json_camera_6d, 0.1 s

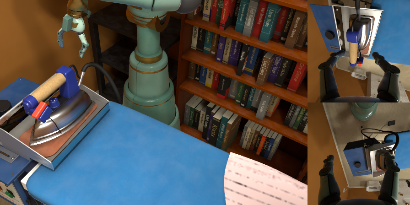R -290 -333 947, -1 73 68, 81 41 -43, 83, tips 0 -50 96, 0 49 97. L -211 -136 801, -25 74 63, 87 45 -19, 48, tips 0 29 96, 0 -29 97. Camera 700, 1 -73 -68
{"right": {"position": [-0.290, -0.333, 0.947], "rotation": [0.592, -0.547, 0.592, 0.806, 0.408, -0.429], "gripper": 0.083, "thumb": [0.000, -0.050, 0.096], "index": [0.000, 0.049, 0.097]}, "left": {"position": [-0.211, -0.136, 0.801], "rotation": [0.427, -0.498, 0.755, 0.870, 0.455, -0.193], "gripper": 0.048, "thumb": [0.000, 0.029, 0.096], "index": [0.000, -0.029, 0.097]}}

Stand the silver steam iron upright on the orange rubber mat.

{"done": true}
